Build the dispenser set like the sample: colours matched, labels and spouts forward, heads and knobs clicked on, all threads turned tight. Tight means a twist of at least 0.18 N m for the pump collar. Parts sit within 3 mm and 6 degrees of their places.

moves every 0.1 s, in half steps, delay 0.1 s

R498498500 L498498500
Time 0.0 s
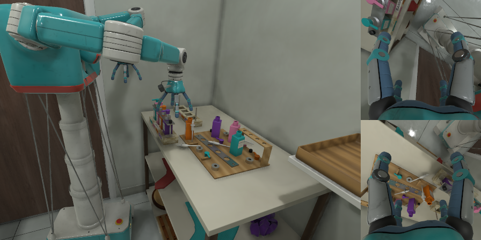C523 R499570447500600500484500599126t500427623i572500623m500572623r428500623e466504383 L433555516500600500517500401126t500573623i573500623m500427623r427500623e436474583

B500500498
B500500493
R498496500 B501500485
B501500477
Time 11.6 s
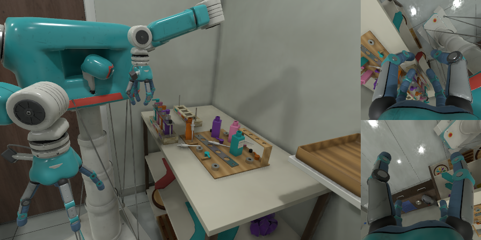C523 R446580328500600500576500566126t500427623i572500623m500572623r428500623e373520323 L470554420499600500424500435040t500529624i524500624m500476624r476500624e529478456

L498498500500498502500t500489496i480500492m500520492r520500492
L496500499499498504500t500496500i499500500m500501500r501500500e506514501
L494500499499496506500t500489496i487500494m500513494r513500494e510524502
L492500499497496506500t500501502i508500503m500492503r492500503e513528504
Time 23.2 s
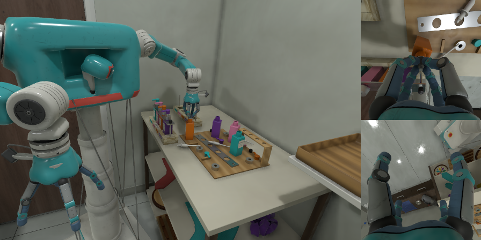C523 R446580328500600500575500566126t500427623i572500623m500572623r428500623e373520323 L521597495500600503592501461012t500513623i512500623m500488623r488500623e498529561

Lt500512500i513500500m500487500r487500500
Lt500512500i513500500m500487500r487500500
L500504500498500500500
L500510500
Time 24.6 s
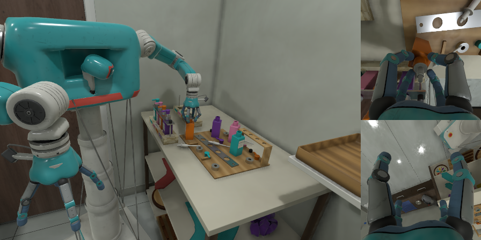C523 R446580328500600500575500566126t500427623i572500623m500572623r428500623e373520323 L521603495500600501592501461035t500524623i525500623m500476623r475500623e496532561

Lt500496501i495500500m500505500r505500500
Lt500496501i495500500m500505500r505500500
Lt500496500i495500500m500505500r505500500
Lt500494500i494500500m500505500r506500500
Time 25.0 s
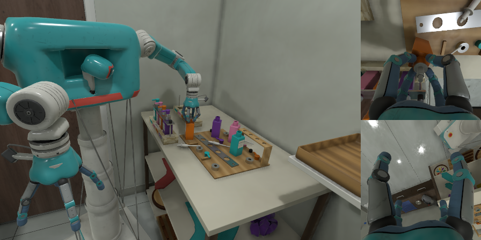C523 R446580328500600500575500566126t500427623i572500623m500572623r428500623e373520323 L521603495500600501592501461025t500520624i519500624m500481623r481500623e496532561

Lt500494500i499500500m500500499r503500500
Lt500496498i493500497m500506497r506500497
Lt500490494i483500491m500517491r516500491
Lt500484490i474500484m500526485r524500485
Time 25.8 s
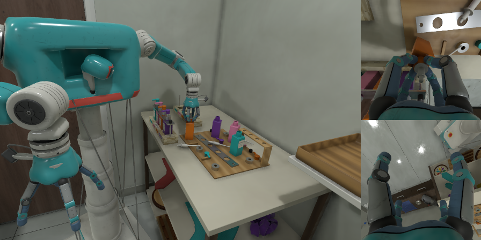C523 R446580328500600500575500566126t500427623i572500623m500572623r428500623e373520323 L521602495500600501592501461019t500516623i517500623m500483623r484500623e496531561

L517430531500494500500
L528412548500492500500
L536406559500490500500
L539406566500490500500e458492519
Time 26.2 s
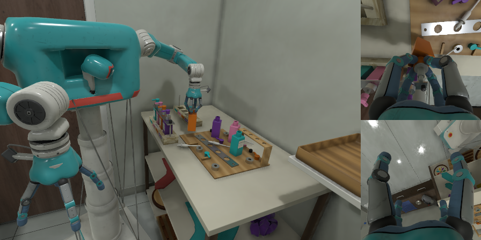C523 R446580328500600500575500566126t500427623i572500623m500572623r428500623e374520323 L526587503500600501594500466019t500516623i517500623m500483623r484500623e491521567

L538406568500490500500e461504515
L527418574500488500500
L507434583502488500500
L485456595502488500500
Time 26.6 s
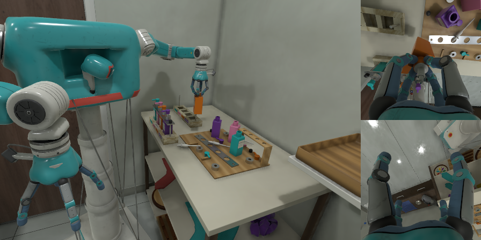C523 R446580328500600500575500566126t500427623i572500623m500572623r428500623e374520323 L533568519499600500597501474019t500516623i517500623m500483623r484500623e480520571

L463480605500488498500e402530515
L455496612500490498500e395534509
L459502614500490500500e408512504
L473506615502488500500e427500501
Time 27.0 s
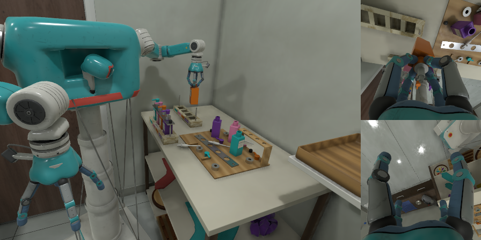C523 R446580328500600500575500566126t500427623i572500623m500572623r428500623e374520323 L525564542500600500598500482019t500516623i517500623m500483623r484500623e459525573

L487512614502488500500e452522493
L497514595500492500500e477528492
L501510561500494500500e491514496
L502504531i475499484r524499485
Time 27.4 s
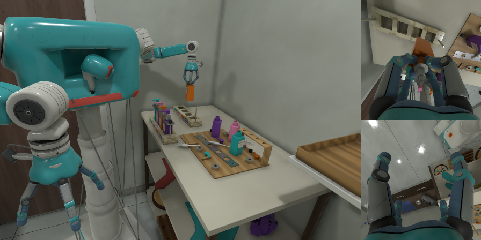C523 R446580328500600500575500566126t500427623i572500623m500572623r428500623e374520323 L523567565500600500599500490019t500516623i517500623m500483623r484500623e452528572

L500500510i475499484r524499485
Li475499484r524499485
Li475499485r524499486
Li475499485r524499486
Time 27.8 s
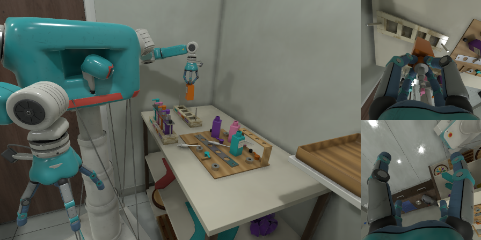C523 R446580328500600500575500566126t500427623i572500623m500572623r428500623e374520323 L523568567500600501600500491019t500516623i517500623m500483623r484500623e452528572

Li475499485r524499486
Li475499485r524499485
L500498498i475498485r524498485
Li475498485r524498485
Li475498485r524498485
Li475498485r524498485
Li475498485r524498485
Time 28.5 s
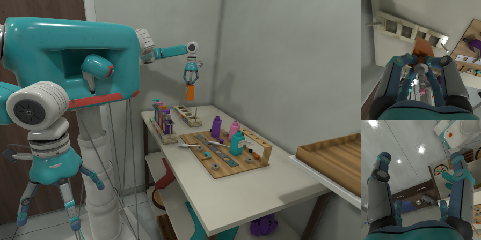C523 R446580328500600500575500566126t500427623i572500623m500572623r428500623e373520323 L523568567500600501600500491019t500516623i517500623m500483623r484500623e452528572

L500500502i475498485r524498485
L500510502500494500500i475498485r524498485
L499526504500490500500i475498485r524498485
L501552506500486500500i475498485r524498485
L501574504500484500500i475498485r524498485
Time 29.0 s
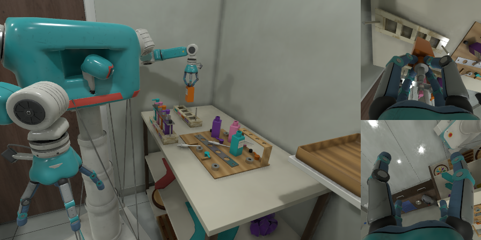C523 R446580328500600500575500566126t500427623i572500623m500572623r428500623e374520323 L523575568500600501600500497019t500516623i517500623m500483623r484500623e451531571

L502582502500490500500i475498485r524498485
L500578502500496500500i475498485r524498485
L500558502i475498485r524498485
L500536500i475498485r524498485
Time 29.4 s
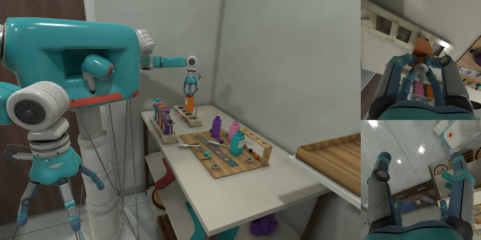C523 R446580328500600500575500566126t500427623i572500623m500572623r428500623e374520323 L523591568499600501600501502019t500516623i517500623m500483623r484500623e451539568

L500516500i475498485r524498485e497516491
Li475498485r524498485
Li475498485r524498485
Li475498485r524498485
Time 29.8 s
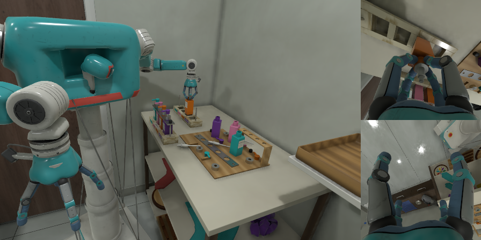C523 R446580328500600500575500566126t500427623i572500623m500572623r428500623e374520323 L523594568500600501600500502019t500516623i517500623m500483623r484500623e451541567

Li475498485m501525485r524498485
L498500500i475498485m501525485r524497485
L496502499500502500500i475497485m501525485r524497485
L496504499i475497485m501525485r524497485
L498504500i475497485m501525485r524497485
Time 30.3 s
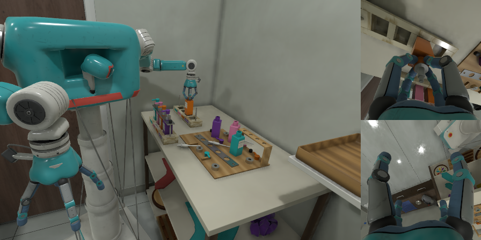C523 R446580328500600500575500566126t500427623i572500623m500572623r428500623e374520323 L522595568499600501600501501019t500516623i517500623m500483623r484500623e450541567

L500506500i475497485m501525485r524497485
L500508500i475497485m501525485r524497485
L500508500i475497485m501525485r524497485
L500508500i475497485m501525485r524497485
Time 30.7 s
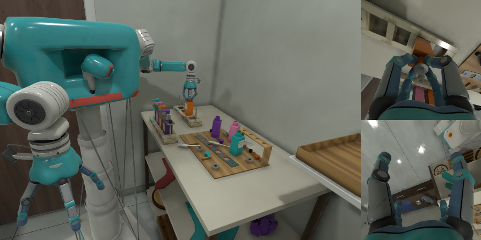C523 R446580328500600500575500566126t500427623i572500623m500572623r428500623e374520323 L522597568499600501600501501019t500516623i517500623m500483623r484500623e450542566

L500510502i475497485m501525485r524497485
L500510502i475497485m501525485r524497485
L500508500i475497485m501525485r524497485
L500508500i475497485m501525485r524497485
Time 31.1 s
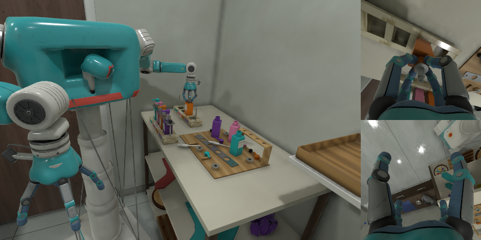C523 R446580328500600500575500566126t500427623i572500623m500572623r428500623e374520323 L522599568499600501600501501019t500516623i517500623m500483623r484500623e450543566

L500508500i475497485m501525485r524497485
L500508500i475497485m501525485r524497485
L500508500i475497485m501525485r524497485
L498510500i475497485m501525485r524497485
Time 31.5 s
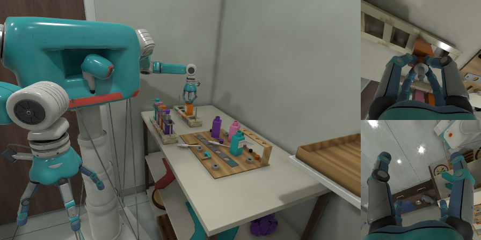C523 R446580328500600500575500566126t500427623i572500623m500572623r428500623e374520323 L523602568499600501600501501019t500516623i517500623m500483623r484500623e451544565

Li475497485m501525485r524497485
L500498500i475497485m501525485r524497486
L500498502i475497485m501525485r524497486
Li475497485m501525485r524497486
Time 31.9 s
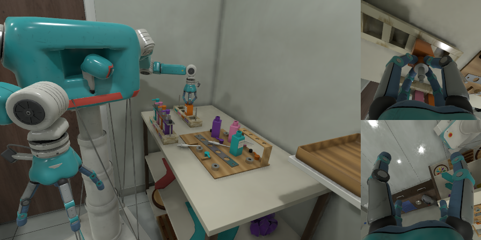C523 R446580328500600500575500566126t500427623i572500623m500572623r428500623e374520323 L523602568500600501600500501019t500516623i517500623m500483623r484500623e451544565

Li475497485m501525485r524497486
Li475497485m501525485r524497486
Li475497485m501525485r524496486
Lt500485491i476498485r523498486
Lt500492496i488498494m500512494r512498494
Lt500501500i500500501m500500501r500500501
Lt500502500i501500500m500498500r498500500
Lt500503500i503500500m500497500r497500500
Lt500503500i503500499m500497499r497500499
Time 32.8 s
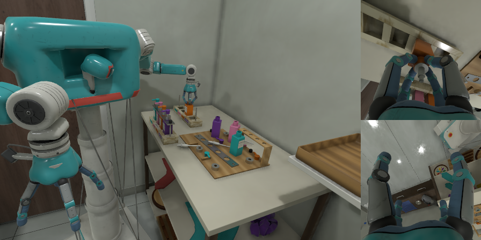C523 R446580328500600500575500566126t500427623i572500623m500572623r428500623e374520323 L523602568499600501600501501023t500518623i519500624m500481623r482500623e451544565

Lt500508500i509500500m500491500r491500500
Lt500509500i509500500m500491500r490500500
Lr492500500
L498488500
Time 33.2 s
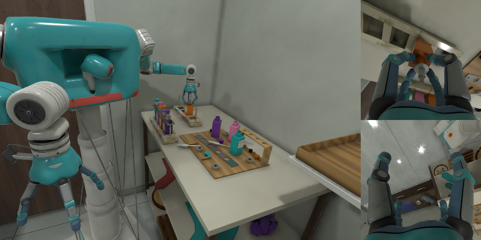C523 R446580328500600500575500566126t500427623i572500623m500572623r428500623e374520323 L522602568499600501600501501039t500526623i526500623m500474623r474500623e451544565

L498474500
L500450498500502500500
L501424492500506500500
L506422477498518500500
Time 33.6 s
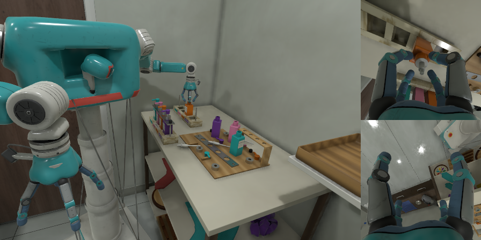C523 R446580328500600500575500566126t500427623i572500623m500572623r428500623e374520323 L523595567500600501600500500043t500529623i528500623m500472623r472500623e450539568

L515440454498536498500
L522460435498550498500
L527476421496558499500e540496503
L530486412496564499500
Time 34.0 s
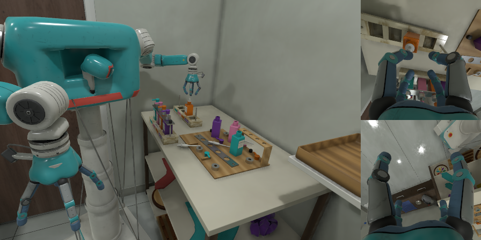C523 R446580328500600500575500566126t500427623i572500623m500572623r428500623e374520323 L526583556501600499596499471043t500529623i529500623m500472623r472500623e456535570

L531490410496566499500
L529492410496566499500
L528494412496564499500
L530496412496564499500
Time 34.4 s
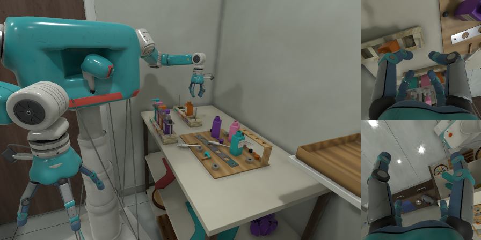C523 R446580328500600500575500566126t500427623i572500623m500572623r428500623e374520323 L533581536500600496570498428043t500529623i529500623m500472623r472500623e470534569

L531498410494566501500
L531498408496566501500
L531496410496564501500e585498471
L530500414496562501500e582500464
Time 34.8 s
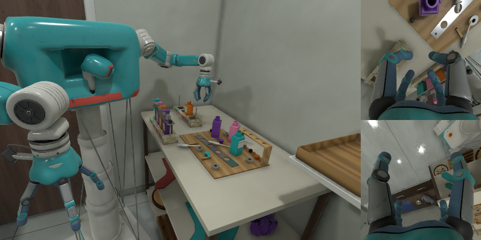C523 R446580328500600500575500566126t500427623i572500623m500572623r428500623e373520323 L540581516497600494527496404043t500529623i529500623m500472623r472500623e489532564

L530506416498564502500e583496458
L527520420497566504500
L526540425497566504500
L523554431497566504500
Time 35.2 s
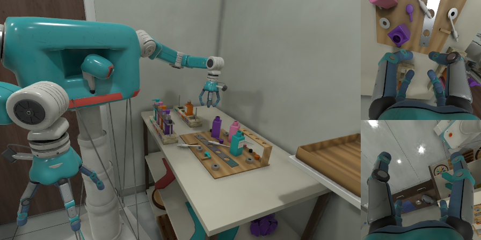C523 R446580328500600500575500566126t500427623i572500623m500572623r428500623e373520323 L546585497491600496477494403043t500529623i529500623m500472623r472500623e507532554

L522562435497566504500e552532440
L519566438497564504500e542542437
L519568440497560504500e536544435
L515572452498550502500e525544442
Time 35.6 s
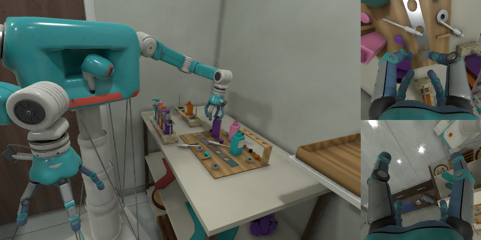C523 R446580328500600500575500566126t500427623i572500623m500572623r428500623e373520323 L551600483487599500434491425043t500529623i529500623m500472623r472500623e517539540

L510580465500536500500e511546451
L506570481500522500500e503538464
L501548492
L498524500
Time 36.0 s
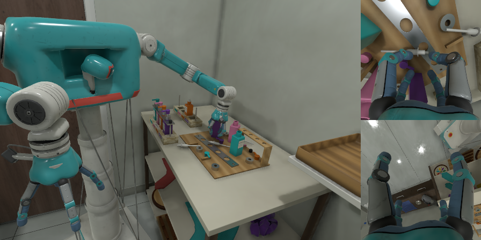C523 R446580328500600500575500566126t500427623i572500623m500572623r428500623e373520323 L553616477486599503418490443043t500529623i529500623m500472623r472500623e519547531

L498508502
hold
hold
hold
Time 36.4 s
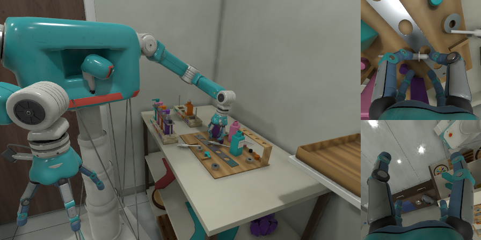C523 R446580328500600500575500566126t500427623i572500623m500572623r428500623e373520323 L553618477486599503418491443043t500529623i529500623m500472623r472500623e518548531

hold
L500496502
hold
L500496502
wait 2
L498498502
L498506502
L498518502
L496530501500502500500
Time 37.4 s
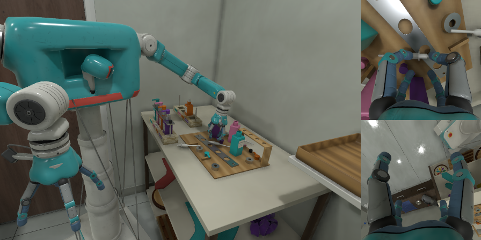C523 R446580328500600500575500566126t500427623i572500623m500572623r428500623e373520323 L553619477486599503418491443043t500529623i529500623m500472623r472500623e518549531

L496536501
L496528501
L498516502
hold
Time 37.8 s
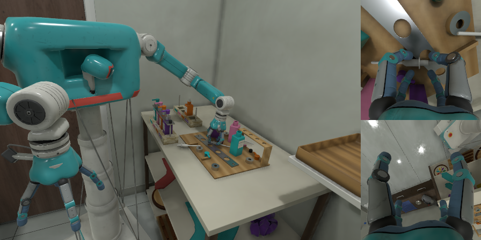C523 R446580328500600500575500566126t500427623i572500623m500572623r428500623e373520323 L552626477486599503418490444043t500529623i529500623m500472623r472500623e517551530

hold
hold
Lt500496500i495500500m500504500r504500500
hold
Lt500496500i495500500m500504500r504500500
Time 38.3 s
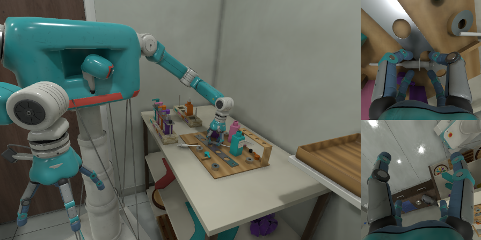C523 R446580328500600500575500566126t500427623i572500623m500572623r428500623e373520323 L552626477486599503418491444041t500527623i527500623m500473623r473500623e517551529

Lt500496500i495500500m500504500r504500500
Lt500496500i495500500m500504500r504500500
Lt500496500i495500500m500504500r504500500
Lt500496500i495500500m500505500r504500500
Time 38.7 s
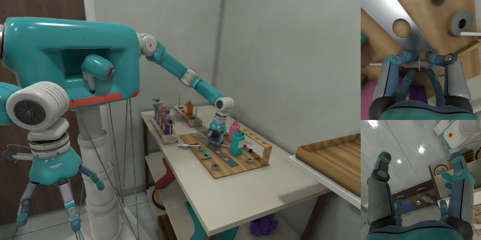C523 R446580328500600500575500566126t500427623i572500623m500572623r428500623e373520323 L552626477486599503418491444031t500522623i521500623m500477623r477500623e517551530

Lt500496500i495500500m500505500r504500500
Lt500496500i495500500m500505500r504500500
Lt500496500i495500500m500505500r504500500
Lt500496500i499500500m500501500r505500500
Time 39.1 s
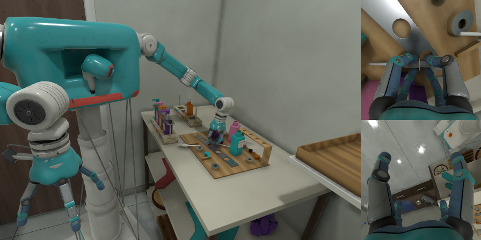C523 R446580328500600500575500566126t500427623i572500623m500572623r428500623e373520323 L552626477486599503418491444022t500517623i517500624m500482623r481500623e517551530

Lt500496500m500499499
Lt500496500m500499499r505500500
Lt500496500r500500499
Lt500498499i493500497m500507498r505500498
